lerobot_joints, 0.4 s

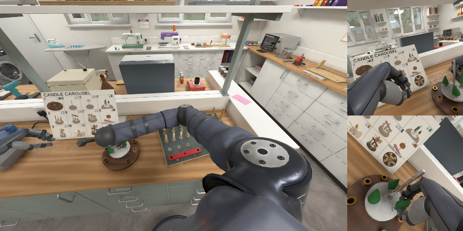R joints 66 23 -81 100 31 -102 97, 555 -90 108, 0 -5 -100, 88 -47 2, 16, tips 15 28 124, 24 59 125, 6 59 125, -10 42 58, -21 41 53. L joints 64 32 -53 52 122 -61 -42, 685 152 212, -9 -62 -78, -69 60 -40, 5, tips 15 -37 125, 21 -57 126, 4 -57 126, -12 -57 122, -28 -60 109. Torso joints 781. Base. Head -41 43. Camera 112 -55 638, 55 -48 -68, -66 -75 0
{"right_j1.pos": 65.7, "right_j2.pos": 23.3, "right_j3.pos": -81.1, "right_j4.pos": 99.8, "right_j5.pos": 30.5, "right_j6.pos": -101.6, "right_j7.pos": 96.9, "right_grip.pos": 17, "right_thumb_x.pos": 14.9, "right_thumb_y.pos": 27.5, "right_thumb_z.pos": 124.4, "right_index_x.pos": 23.7, "right_index_y.pos": 59.0, "right_index_z.pos": 125.3, "right_middle_x.pos": 6.2, "right_middle_y.pos": 59.0, "right_middle_z.pos": 125.4, "right_ring_x.pos": -10.2, "right_ring_y.pos": 41.7, "right_ring_z.pos": 58.3, "right_little_x.pos": -21.5, "right_little_y.pos": 40.8, "right_little_z.pos": 53.2, "left_j1.pos": 64.3, "left_j2.pos": 32.3, "left_j3.pos": -52.8, "left_j4.pos": 51.6, "left_j5.pos": 121.8, "left_j6.pos": -61.3, "left_j7.pos": -41.6, "left_grip.pos": 5, "left_thumb_x.pos": 15.0, "left_thumb_y.pos": -37.1, "left_thumb_z.pos": 124.5, "left_index_x.pos": 21.0, "left_index_y.pos": -56.6, "left_index_z.pos": 125.5, "left_middle_x.pos": 4.1, "left_middle_y.pos": -57.0, "left_middle_z.pos": 125.6, "left_ring_x.pos": -12.5, "left_ring_y.pos": -57.5, "left_ring_z.pos": 121.9, "left_little_x.pos": -27.8, "left_little_y.pos": -59.8, "left_little_z.pos": 109.3, "t1.pos": 780.9, "forward.pos": 0.0, "left.pos": 0.0, "turn_left.pos": 0.0, "pan.pos": -41.4, "tilt.pos": 43.0}

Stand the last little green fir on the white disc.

{"right_j1.pos": 66.4, "right_j2.pos": 20.7, "right_j3.pos": -82.9, "right_j4.pos": 97.2, "right_j5.pos": 29.7, "right_j6.pos": -104.5, "right_j7.pos": 96.0, "right_grip.pos": 2, "right_thumb_x.pos": 15.0, "right_thumb_y.pos": 33.4, "right_thumb_z.pos": 123.0, "right_index_x.pos": 23.1, "right_index_y.pos": 56.0, "right_index_z.pos": 124.4, "right_middle_x.pos": 6.0, "right_middle_y.pos": 55.3, "right_middle_z.pos": 123.8, "right_ring_x.pos": -10.3, "right_ring_y.pos": 42.0, "right_ring_z.pos": 58.0, "right_little_x.pos": -20.9, "right_little_y.pos": 40.7, "right_little_z.pos": 53.2, "left_j1.pos": 64.3, "left_j2.pos": 32.3, "left_j3.pos": -52.8, "left_j4.pos": 51.7, "left_j5.pos": 121.7, "left_j6.pos": -61.2, "left_j7.pos": -41.5, "left_grip.pos": 5, "left_thumb_x.pos": 14.7, "left_thumb_y.pos": -36.3, "left_thumb_z.pos": 125.1, "left_index_x.pos": 21.0, "left_index_y.pos": -56.8, "left_index_z.pos": 125.6, "left_middle_x.pos": 4.1, "left_middle_y.pos": -57.1, "left_middle_z.pos": 125.6, "left_ring_x.pos": -12.5, "left_ring_y.pos": -57.4, "left_ring_z.pos": 121.9, "left_little_x.pos": -27.8, "left_little_y.pos": -59.0, "left_little_z.pos": 109.3, "t1.pos": 780.9, "forward.pos": 0.0, "left.pos": 0.0, "turn_left.pos": 0.0, "pan.pos": -41.3, "tilt.pos": 43.0}
